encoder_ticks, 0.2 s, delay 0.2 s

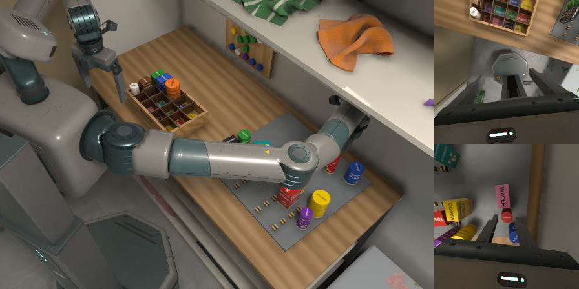R joints 79 70 -80 61 -93 88 -65, 571 -724 124, 0 0 -100, 82 -57 0, 50. L joints 110 11 -72 137 -61 90 -51, 284 11 339, 0 0 -100, 0 -100 0, 128. Torso joints 694. Base. Camera -333 -711 1177, 55 28 -79, 46 -89 0
2942,2850,1142,2741,988,3045,1310,50,3297,2178,1228,3606,1354,3072,1463,128,694,0,0,2048

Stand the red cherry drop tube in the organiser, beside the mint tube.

2930,2849,1141,2742,990,3031,1311,50,3297,2178,1228,3606,1354,3072,1463,128,694,0,0,2048
